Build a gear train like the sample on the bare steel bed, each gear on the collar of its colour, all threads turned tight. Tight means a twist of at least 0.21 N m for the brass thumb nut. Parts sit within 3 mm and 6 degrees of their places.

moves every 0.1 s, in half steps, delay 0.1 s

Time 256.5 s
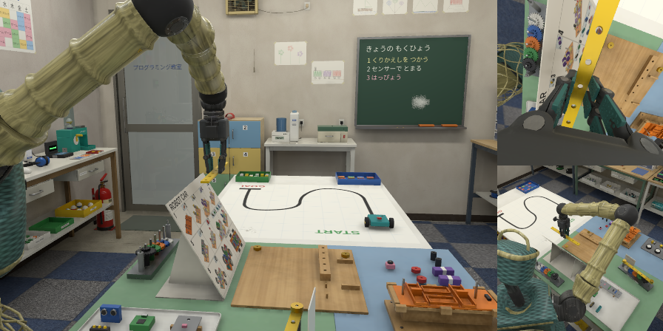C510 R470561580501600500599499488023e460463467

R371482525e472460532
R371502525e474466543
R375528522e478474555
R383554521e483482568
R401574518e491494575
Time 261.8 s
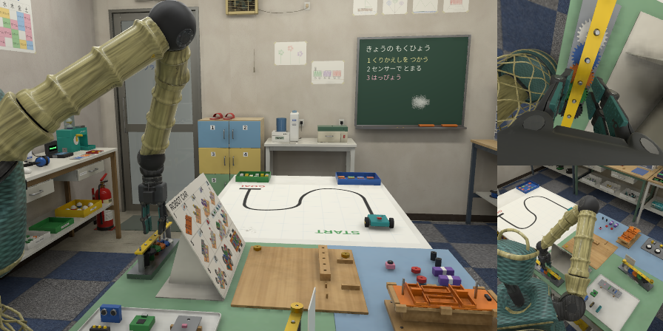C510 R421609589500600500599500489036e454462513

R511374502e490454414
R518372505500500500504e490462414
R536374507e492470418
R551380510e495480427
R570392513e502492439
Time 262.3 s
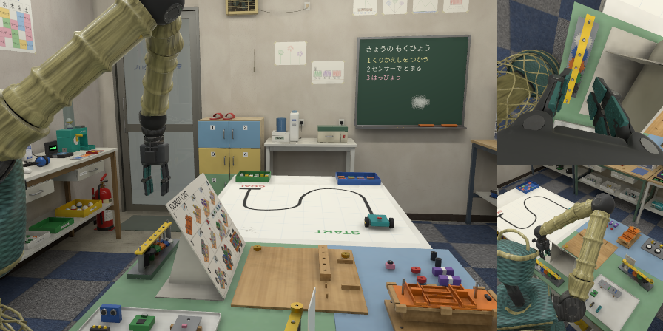C510 R425579590500600501599500488040e452453494

R588410515e507504454
R607434520e514516471
R620460522e522526488
R627494522e528534504
R629520523498500499500e531542518
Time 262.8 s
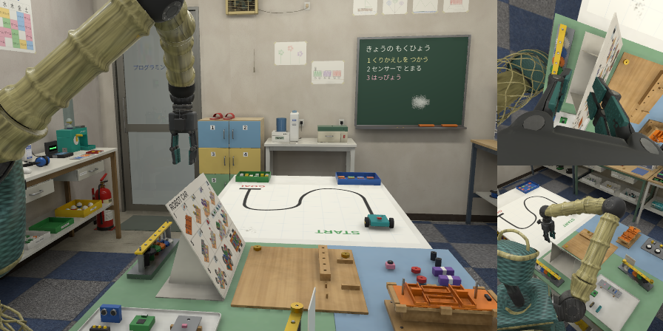C510 R454557595500600501599501489040e456457483

R624544523e534550528
R617562520e535554530
R606578518e536558533
R598592515e533560537
R587604514e532564538
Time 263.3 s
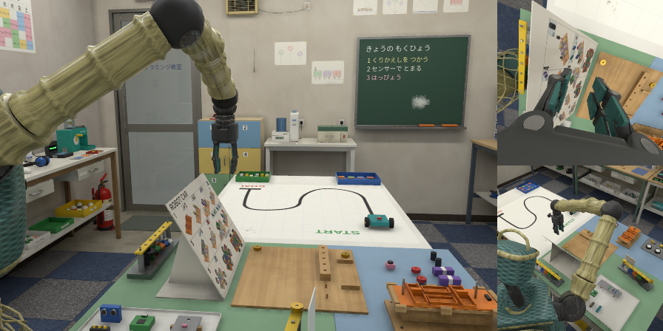C510 R485571600499600500599501489040e466472491

R575612514e532570538
R563618510e529570539
R550622507e525570538
R537618505e521566533
R524610504e518562531
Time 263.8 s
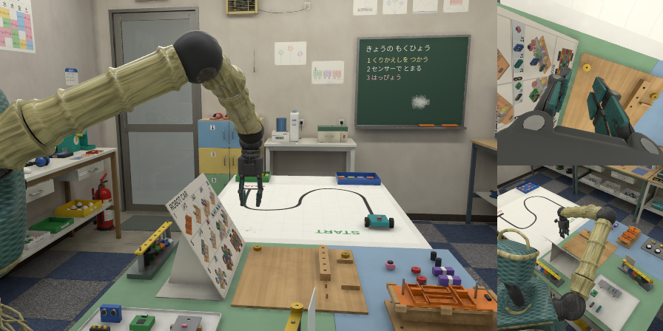C510 R502602603499600499599501489040e473491502

R513596502e514552526
R506584502e510544521
R502568501e508536517
R500554500
R500536500
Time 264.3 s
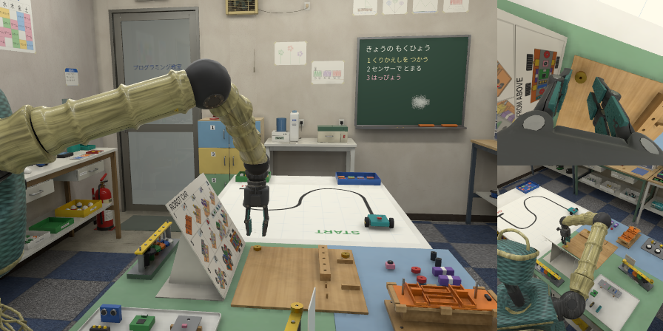C510 R505623603499600500599501489040e476501507

R498522499
R498510499
hold
hold
R500500500
hold
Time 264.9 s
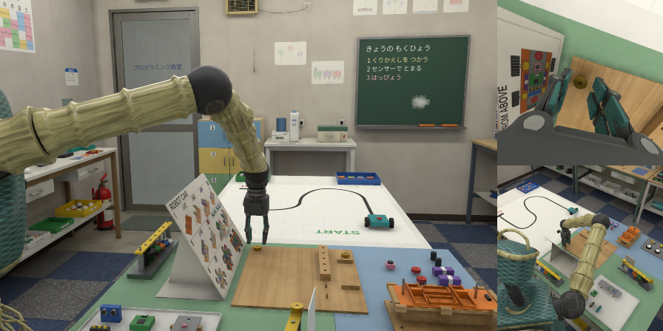C510 R505629603500600500599500489040e476504508

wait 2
R500512500
R501522498500498500500
R499526497
R500524500
R499520502
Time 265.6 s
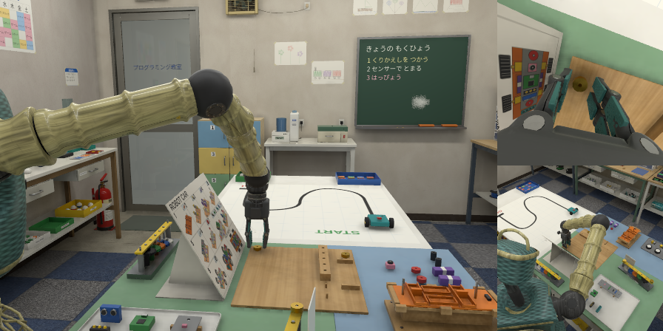C510 R505633603500600500599500489040e477507510

R499514502
R500508500
hold
hold
R498498499500500500460
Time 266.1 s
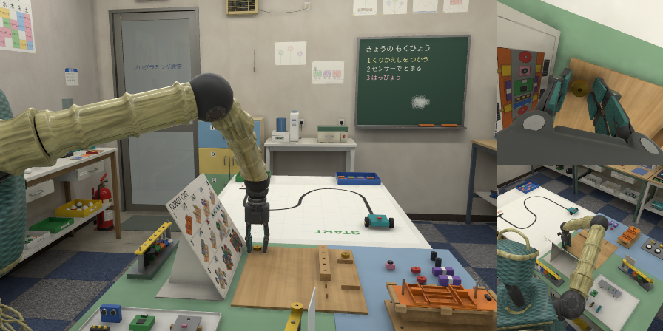C510 R505636603500600500599500489040e477508510

hold
hold
hold
hold
hold
R499470502500498500500e499488490
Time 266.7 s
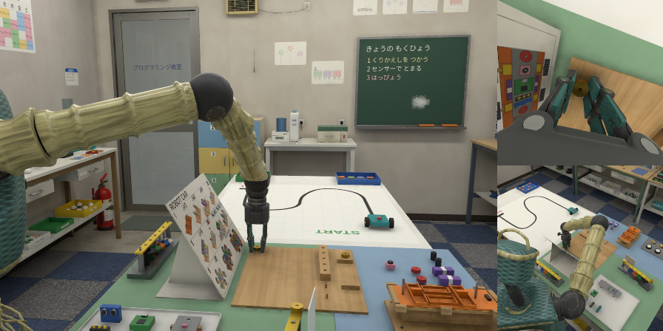C510 R505636603500600500599500489024e477508510

R497438501500490500500e498472477
R494410498500470500500e496458466
R489396495500450500500e496454459
R483390493500438500500e495452453
R476392489499436502500e494454451
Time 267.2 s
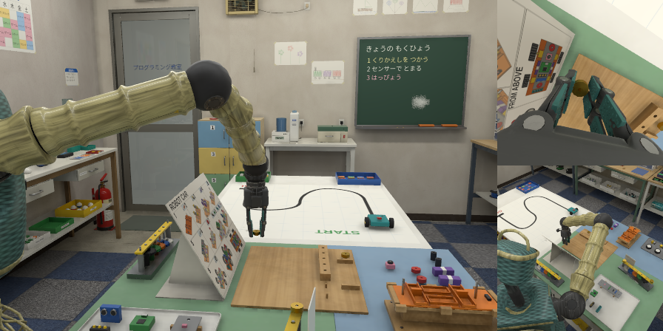C510 R504616602500600500599500516024e476497500

R469394485499436502500e493458450
R465396484500436500500e491458448
R457398478500436500500e489460447
R450402474497436501500e490464446
R442408471497436501500e490468446
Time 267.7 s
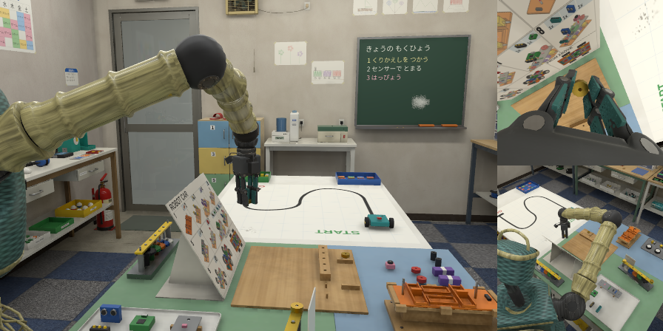C510 R494588597501600501572499569024e473486485

R438414471499436502500e489470445
R431420466499438502500e488474446
R426424463499438502500e489478445
R419432459499436502500e489482445
R416442456499436502500e489486447
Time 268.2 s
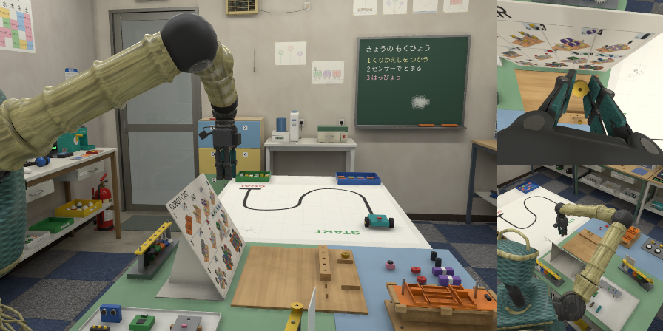C510 R477566588501600501522499598024e470479470

R410454455499436502500e490492450
R407462452498436503500e492496451
R403476450497436501500e494502455
R402490449497436501500e497506462
R402508449499436502500e500512467
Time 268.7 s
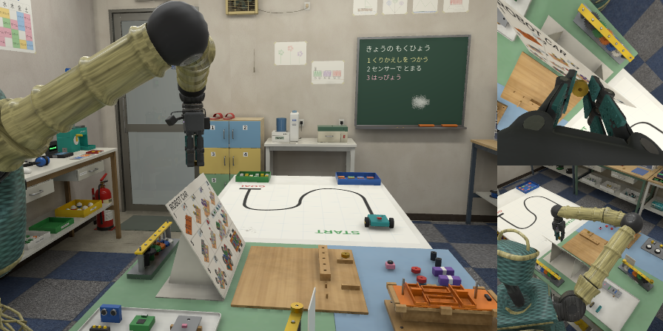C510 R452556575501600501463500593024e468478457

R403522450498436503500e503516473
R408542454498436503500e508522484
R415560458499436502500e513526492
R426574463499436502500e518534502
R440586467499438502500
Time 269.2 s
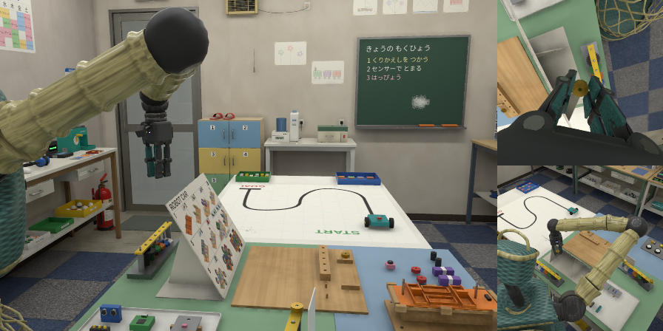C510 R428566562501600500417501556024e470484453

R453592476501440503500
R464592481501446503500e522542522
R476586486499462502500e521544526
R482582491500482500500e520540528
R489574495e517534525
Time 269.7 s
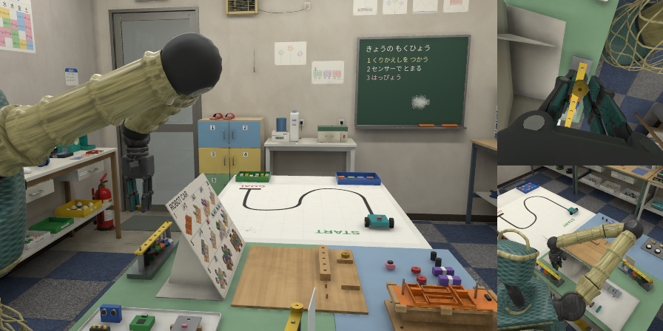C510 R419589557500600499401500514024e475493458

R492564497e513530523
R494556498e511528519
R498548499500500500500e510524514
R500538500e507524514
R500530500
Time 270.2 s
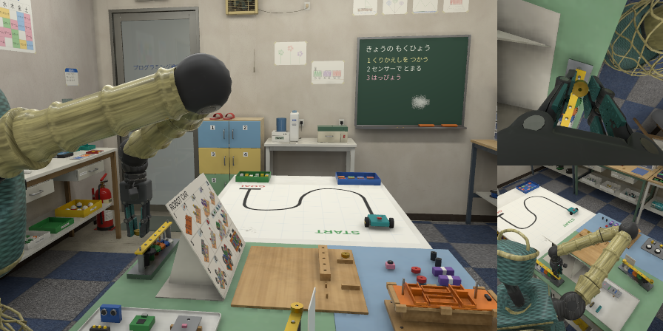C510 R417606556500600500401500512024e478501465

R498522499
R498516499
hold
hold
R499498502
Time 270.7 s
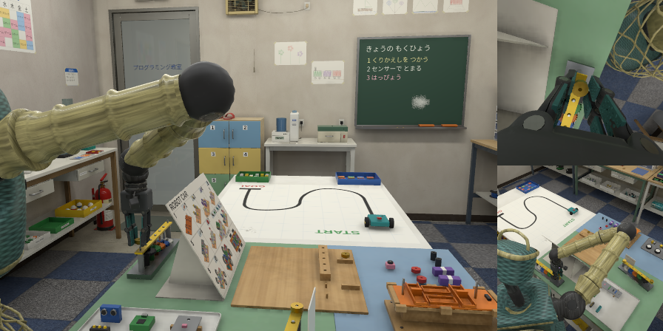C510 R417612556500600500401500512024e480504467

R499500502
hold
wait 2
R500502500
R500506500
R499510502
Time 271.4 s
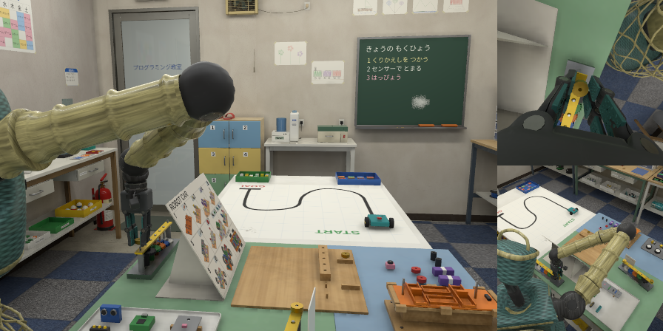C510 R417612556500600500401500512024e480504467

R499510502
R500510500
R498510499
R498512499
R498516499
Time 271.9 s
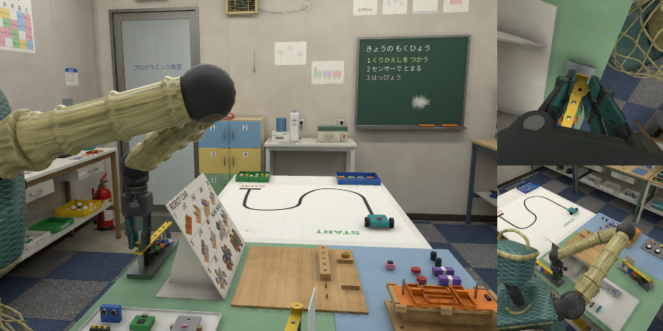C510 R417614556500600500401500512024e480505468

R499496502
R497486501
hold
hold
hold
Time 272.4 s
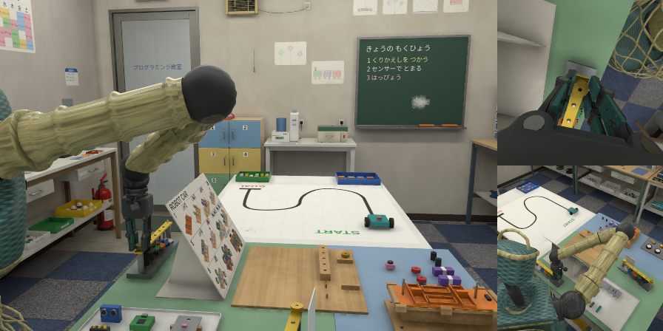C510 R417615557500600500401500512024e480505469

hold
hold
R498506499
R498510499
R498512499
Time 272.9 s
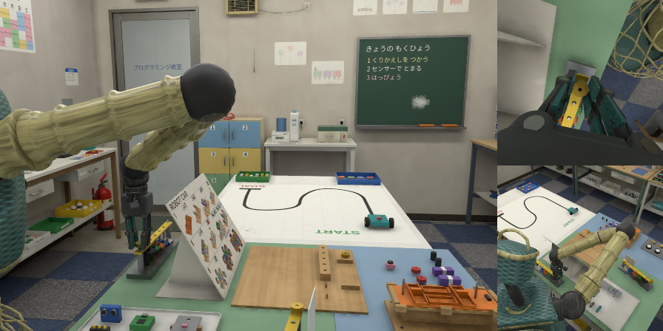C510 R417615556500600500401500512024e480505469

R500510500
hold
hold
R497504501500542500500e503512499
R497504501500584500500
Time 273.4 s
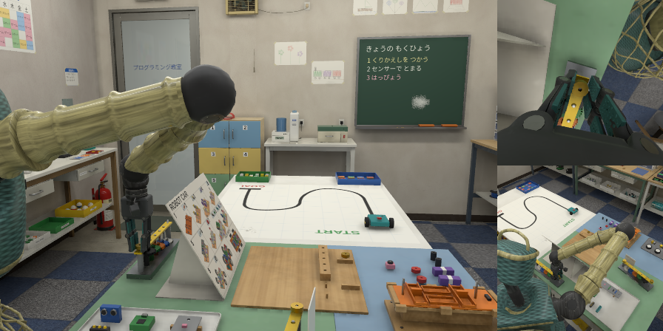C510 R417616556500600500401500516024e480506469

R499504502500600500500e504516498
R499504502500602500500
R499504502500602500500e504518493
R497504501500602500500
R497504501500602500500e503516495
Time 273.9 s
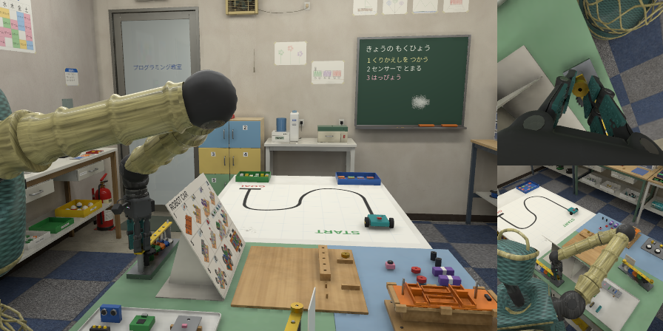C510 R417616556500600500453500588024e481509468

R499504502500602500500
R499504502500602500500e503518495
R499504502500602500500
R499504502500602500500e504516493
R499504502500602500500
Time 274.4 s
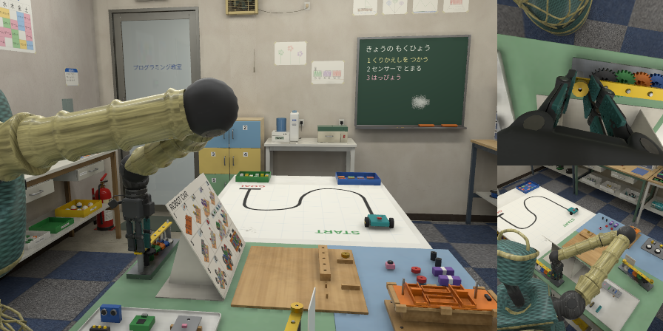C510 R417616556500600500544500590024e482513466

R499504502500604500500e503516495
R499504502500602500500
R497504501500602500500e504516493
R497504501500602500500
R497504501500602500500e503516495
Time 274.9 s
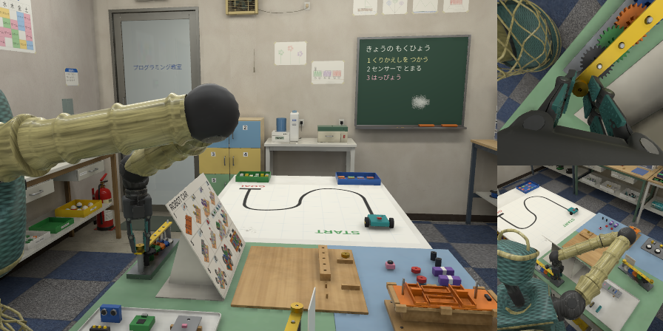C510 R417617556500600500597500525024e482515465

R499504502499602502500
R499504502499604502500e502518497
R497504501500604500500
R497504501500602500500e502516497
R497504501500602500500
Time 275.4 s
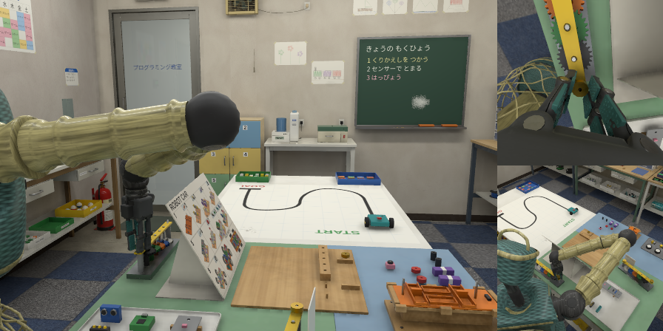C510 R417617556500600500576500436024e482518464

R497504501500602500500e502518497
R497504501499602502500
R497504501500602500500e502516497
R497504501500602500500
R497504501499602502513e501516498
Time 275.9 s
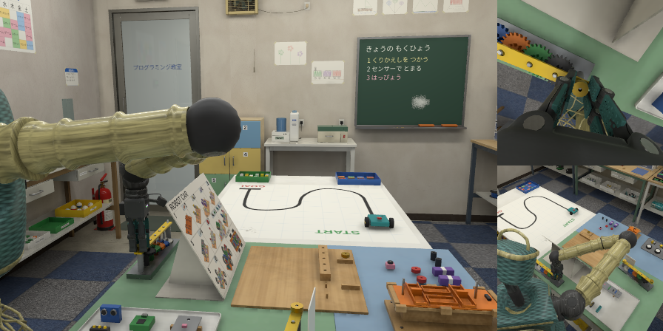C510 R417617556501600500492500400024e483522463

R497504501499572502500
R497504501500532500500
hold
R500498500
hold
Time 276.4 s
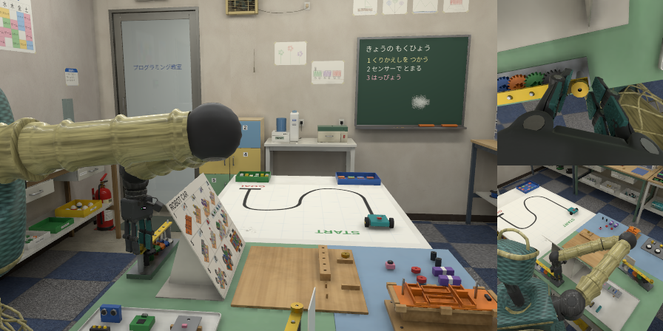C510 R417617556500600500444500417037e483524463

hold
R500500500500456500500e499496502
R500500500500412500500e499494502
R500498500500398500500
R500498500500398500500e500490500
